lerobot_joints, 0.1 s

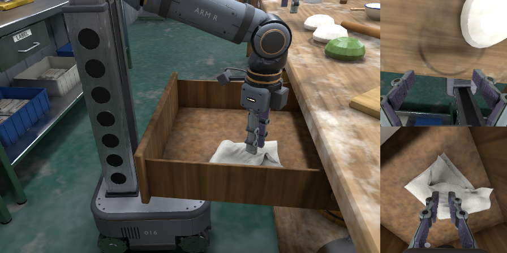R joints -20 33 88 33 -68 40, 303 -400 708, 0 1 -100, -66 -75 0, 19. L joints 22 0 78 0 -99 0, 532 216 854, 0 0 -100, 0 -100 0, 106. Torso joints 805. Camera 164 -908 1079, 0 84 -54, 100 -1 -3
{"right_j1.pos": -20.1, "right_j2.pos": 32.6, "right_j3.pos": 87.5, "right_j4.pos": 33.4, "right_j5.pos": -67.6, "right_j6.pos": 39.6, "right_grip.pos": 18, "left_j1.pos": 21.6, "left_j2.pos": 0.0, "left_j3.pos": 77.6, "left_j4.pos": -0.1, "left_j5.pos": -99.2, "left_j6.pos": 0.0, "left_grip.pos": 100, "t1.pos": 804.8}

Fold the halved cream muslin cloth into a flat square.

{"right_j1.pos": -20.2, "right_j2.pos": 32.6, "right_j3.pos": 87.6, "right_j4.pos": 33.4, "right_j5.pos": -67.6, "right_j6.pos": 39.6, "right_grip.pos": 18, "left_j1.pos": 21.6, "left_j2.pos": 0.0, "left_j3.pos": 77.6, "left_j4.pos": -0.1, "left_j5.pos": -99.2, "left_j6.pos": 0.0, "left_grip.pos": 100, "t1.pos": 804.8}
